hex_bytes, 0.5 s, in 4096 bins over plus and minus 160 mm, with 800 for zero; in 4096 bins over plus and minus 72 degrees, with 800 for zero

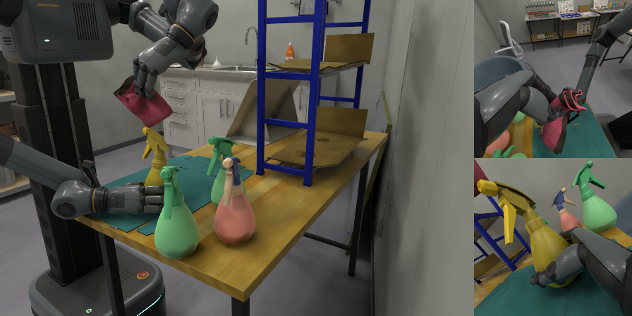R -198 373 789, 70 24 67, 71 -21 -67, 76, tips 35 3 124, 28 97 123, 6 94 125, -16 88 121. L -224 110 792, -41 85 32, 45 -11 88, 3, tips 23 -28 124, 24 -50 125, 6 -45 123, -12 -45 120. Base. Camera 413, 0 34 94, 100 1 0

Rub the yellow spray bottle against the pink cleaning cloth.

7DE7FF80B80080080027F81163C80E80F9177E381A8F580F82684F800800800800800800800FFF7F98138077FF7FE8038007FB7FD7FF80F7F9800800800
